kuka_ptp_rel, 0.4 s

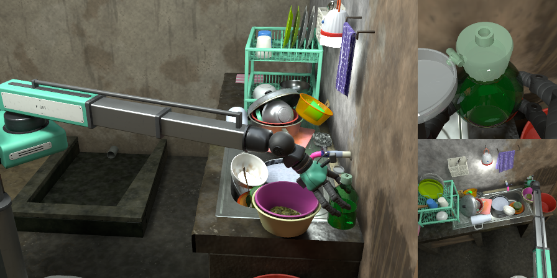R joints 64 233 253 10 -42 77, 585 -1016 108, 43 -61 -66, -82 -58 0, 68, tips 18 -43 146, 18 42 146, -18 41 146, -18 -42 146. Torso joints 740. Camera -441 -1666 883, 57 69 -44, 77 -64 -1

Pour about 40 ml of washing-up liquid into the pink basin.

PTP_REL {A1 0.04, A2 0.1, A3 0.1, A4 0.01, A5 -0.16, A6 -0.03}
GRIP(53.6)
SET_torso({t1 9.3})
